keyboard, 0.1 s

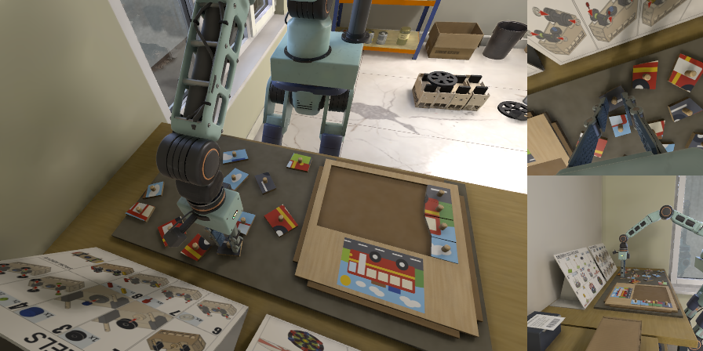R -123 530 230, 0 100 -1, -93 0 38, 31. Base. Camera 576, -6 78 62, 100 7 0

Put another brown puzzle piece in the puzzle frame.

> x31
